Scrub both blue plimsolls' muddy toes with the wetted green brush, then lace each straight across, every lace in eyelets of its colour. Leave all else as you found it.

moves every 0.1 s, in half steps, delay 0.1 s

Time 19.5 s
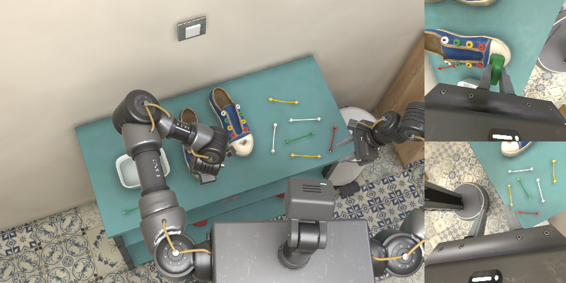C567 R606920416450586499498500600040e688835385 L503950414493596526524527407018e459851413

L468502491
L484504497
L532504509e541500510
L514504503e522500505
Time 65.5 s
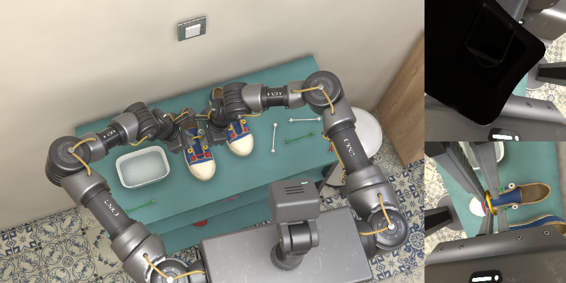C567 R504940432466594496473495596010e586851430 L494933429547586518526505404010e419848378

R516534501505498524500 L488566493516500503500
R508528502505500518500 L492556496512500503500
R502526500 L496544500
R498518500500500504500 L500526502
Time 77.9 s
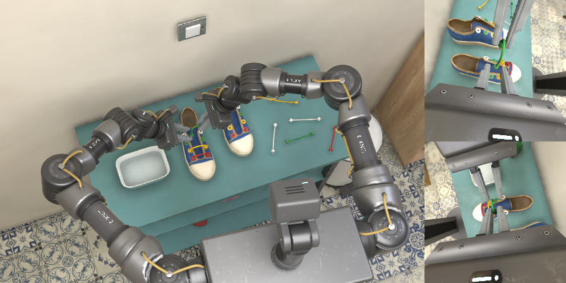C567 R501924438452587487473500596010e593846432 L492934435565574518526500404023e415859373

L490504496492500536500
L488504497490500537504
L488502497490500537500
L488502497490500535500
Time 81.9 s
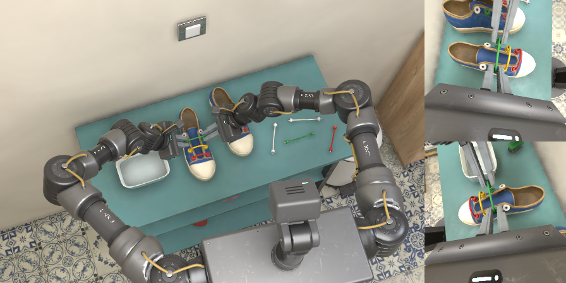C567 R505946439435575488473492596010e606868432 L490946434553580528526516405009e415863372

R500504500 L502504502
R498508498 L504508504498500498500
R496512498 L504512504
R494512498 L504512504
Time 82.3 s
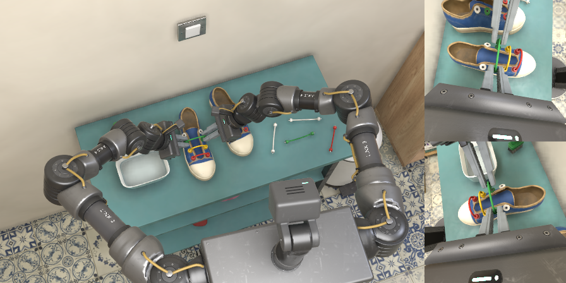C567 R504947438435575488473492596010e605869432 L490947434554580527526515405009e416864373

R494514500 L504514504
R494518498498500500500 L506518504
R490522498 L510522506500502500500
R488526499 L512528505
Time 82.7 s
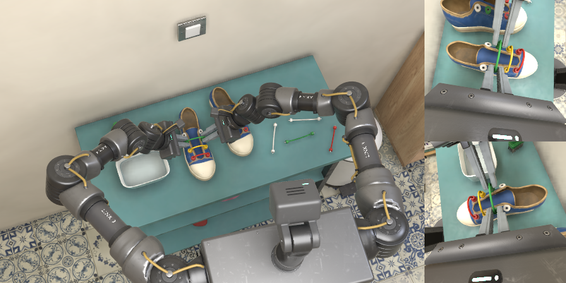C567 R504948438435575488473492596010e604870432 L490948435553580528526516405009e416864373

R488526499
hold
hold
L508524506
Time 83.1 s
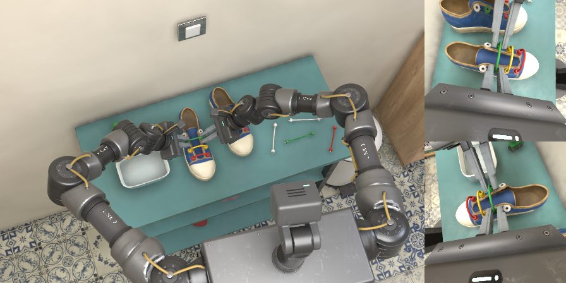C567 R504949438435575488473492596010e604871431 L491949435554580528525516405010e417866374

L508526506
hold
hold
hold
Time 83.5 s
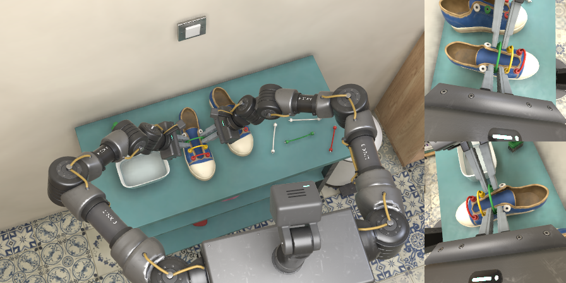C567 R504949438435575488474492596010e604871431 L491949435554579528525516405010e417866374

L510528506
L510530508
hold
hold
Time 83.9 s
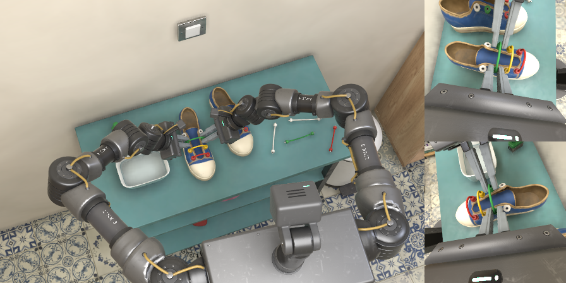C567 R504949438435575488474492596010e604871431 L491949435554579528525516405010e417866374

R496510500500500500500 L506514502498500500500
R500502502500500500510 L502502500500500500510
R502500502500500500505 L500498498500500500506
hold
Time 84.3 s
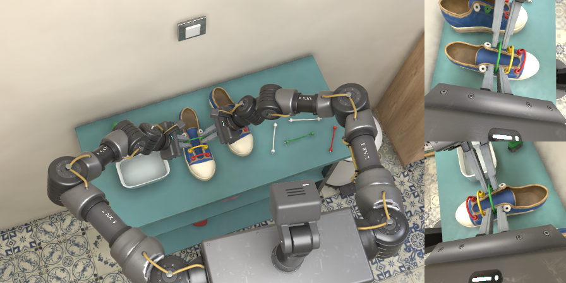C567 R504949439435575489474491596016e605871431 L491949435554579528525516405010e416866373

hold
R502494500 L500496498
R514486503 L488490495
R526474507500500500503 L478478493
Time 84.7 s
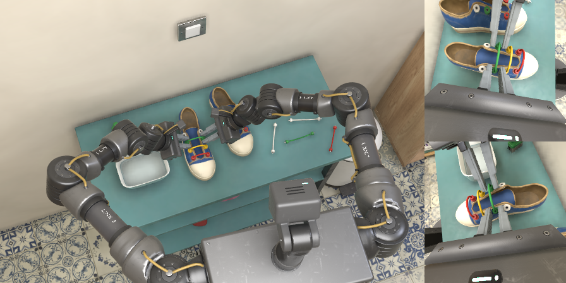C567 R504948439434575489474491596015e606870432 L491949435554579528525516405016e416865373

R541458510500500498500 L472462491
R551452512500500494504e542452506 L476448495498500504507
R575472519499502486500e546452504 L484446509487498515500
R597502526499504480500e548462502 L495452522475498527511
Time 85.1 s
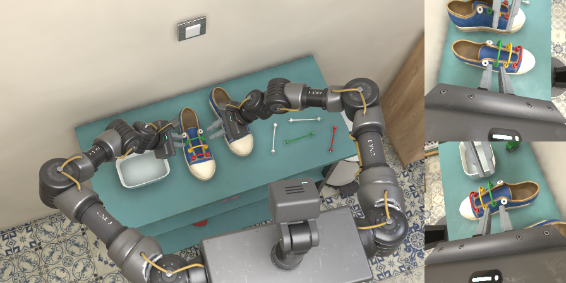C567 R511942441435576489474492596019e612865433 L486942433553580528526516405016e413861370

R612522531499506476500e550470498 L503464532471496531500
R616528533499508474503e546474496 L505472530473496531500
R616526531499508474500e542474496 L505480520479496525500
R611524529499506474500 L501486512485498519500
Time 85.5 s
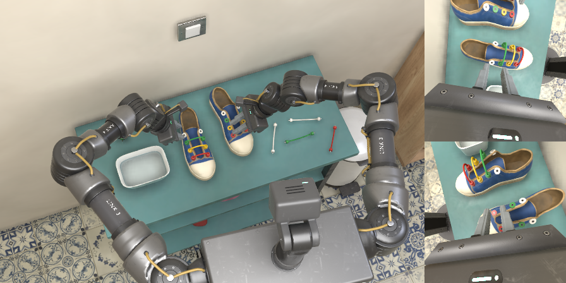C567 R531944446447584491477496597022e621859433 L486934438538591515526505403027e424848381

R611524527501506472500 L498492506
R611524529501508472504
R611524529501508474500
R614524531501508474500e526484497
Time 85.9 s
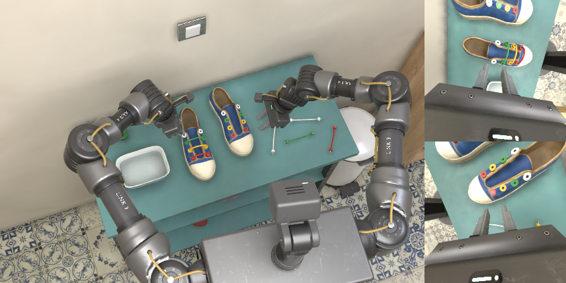C567 R552948452462592493481499598026e628855432 L486932440530595509526501404027e431844386

R614522531503508474500e522480497
R614522531503508474504
R613522529503508474500
R613524529503508474500
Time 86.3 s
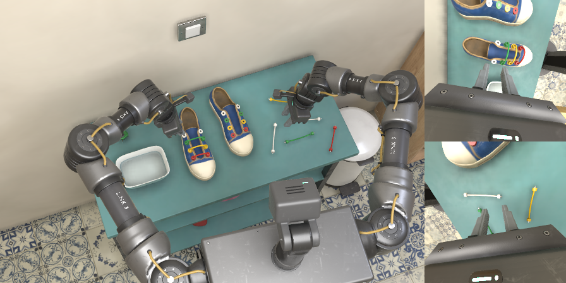C567 R574953458478597496486501599030e633852431 L486932440530595509526501404027e431844386

R609522529503508474500
R601520527503506478500
R581516520503506482500
R557510513503504486503
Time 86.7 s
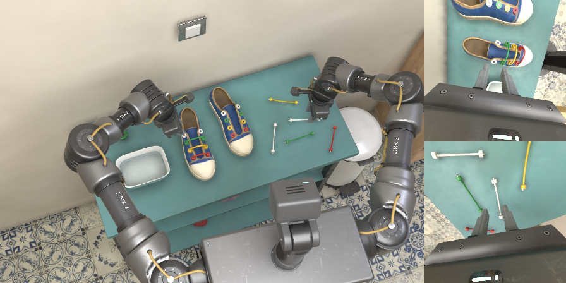C567 R598957464495600499492501600030e638852430 L486932440530595509526501404027e431844387

R530504507
hold
hold
R498500500
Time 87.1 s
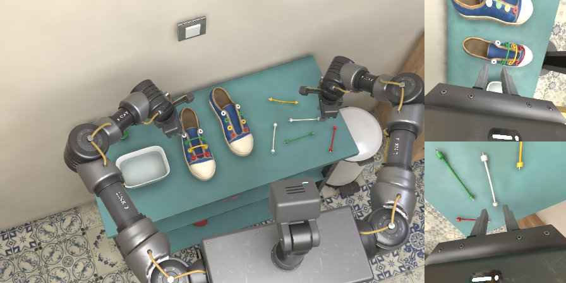C567 R603958466500600500493500600033e638852429 L486932440530595509526501404027e431844386

hold
hold
hold
R500518500500502500494
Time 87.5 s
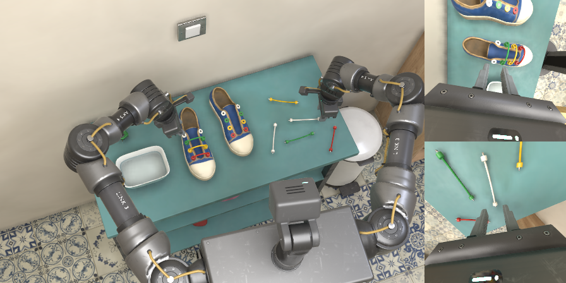C567 R603958466500600500493500600033e638852430 L486932440530595509526501404027e431844386

R498534500500504500491
R500542498
R500538500500502500500
R500532500e500530496
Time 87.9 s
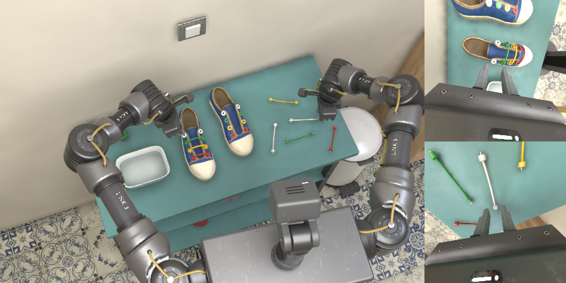C567 R603964466500600500495500600024e636857430 L486932440530595509526501404027e431844386

R498526498e500532498
R500514498
hold
hold
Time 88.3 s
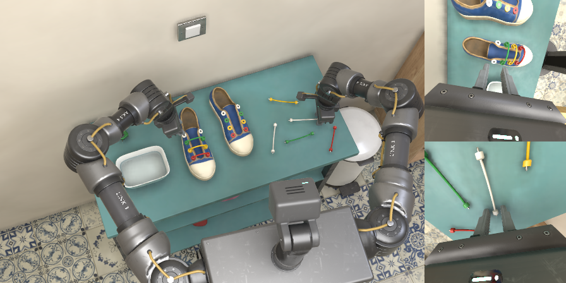C567 R603968466500600500495500600024e636862430 L486932440530595509526501404027e431845386

R500500500500502500476
hold
R500500500500500500500
hold
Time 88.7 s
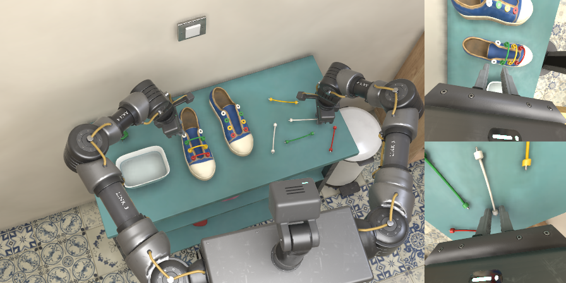C567 R603968466500600500496500600012e636862430 L486932440530595509526501404027e431845386

R500496500
R496478498
R490456498
R478430499
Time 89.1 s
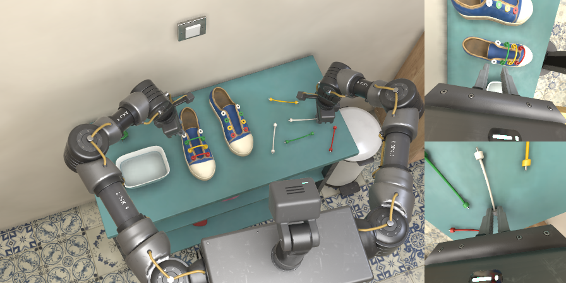C567 R603966466500600500496500600010e637859430 L486933440530595509526501404027e431845386

R466414496500500502500
R446406490498498508500
R427408485497496512500
R411416482495494516500
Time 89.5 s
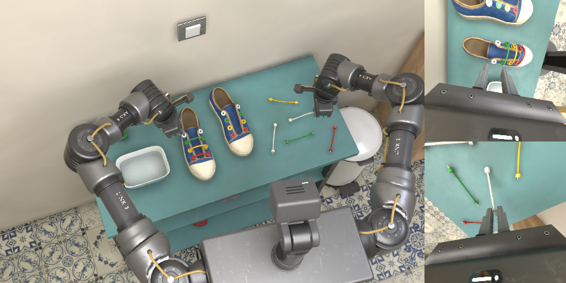C567 R595950464497600500495500600010e637849430 L486932440530595509526501404027e431845386

R403424480495494516500e474460505
R397428479495494518500e468464505
R395428479495492520500e466468506
R395430477495492520500e472472503
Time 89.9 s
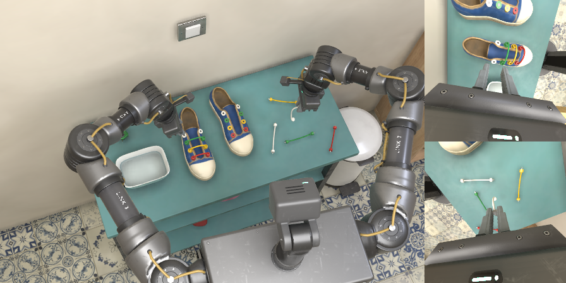C567 R578937461487599497491502600010e633844430 L486932440530595509526501404027e431844386

R395428479497494520500
R393436477497494520500
R387442475495494522500
R383458475495492524500
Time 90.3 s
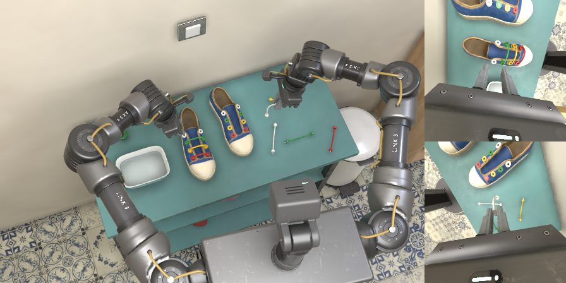C567 R558923457475597494486503599010e627839431 L486932440530595509526501404027e431845386

R379468474495492524500
R375482474497492524500e442512507
R375490474497494524500
R373496474497494526500
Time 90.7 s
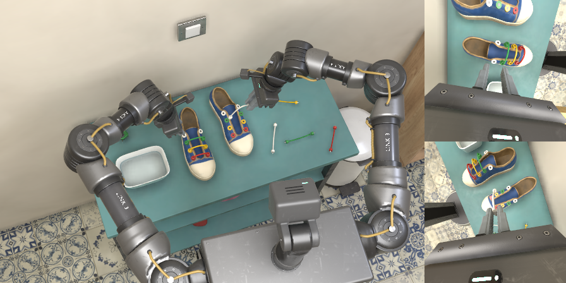C567 R535916452461591489481504598010e617840432 L486933440530595509526501404027e431845386

R377496476499494526500
R387498477499494524500
R401498479499494520500
R425498483499496516500
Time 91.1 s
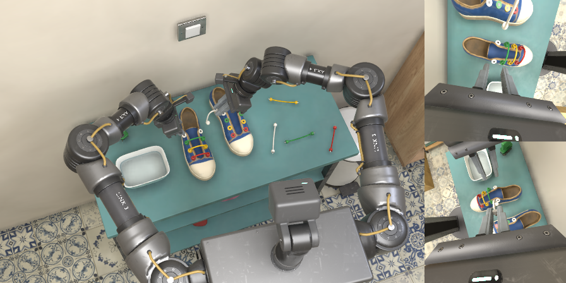C567 R511916446447584485476502597010e605846433 L486932440530595509526501404027e431845386

R447498488500498510500
R472498495500500506500
hold
hold
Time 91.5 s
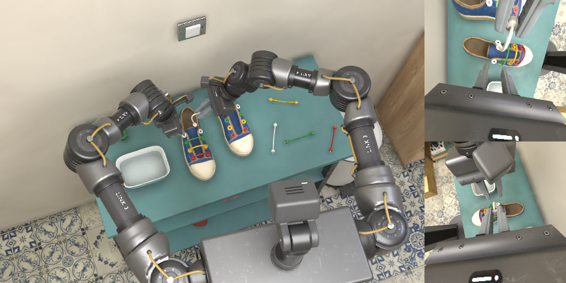C567 R499915444441579484474500597010e598850433 L486932440530595509526501404027e431845386

hold
hold
hold
hold
